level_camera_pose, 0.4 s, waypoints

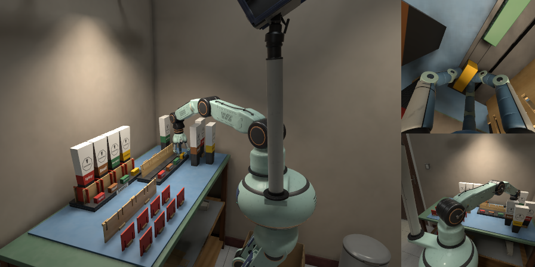R -114 643 1630, 11 99 -2, -94 11 33, 14, tips 0 -22 146, 6 9 141, -7 9 142. Base. Camera 693, 0 29 96, 100 -1 0
R471661657511599498406511533014t500500500i500500500m500500500 B500500500

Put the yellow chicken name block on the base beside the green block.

R471661658510599496406511533013t500499500i501500500
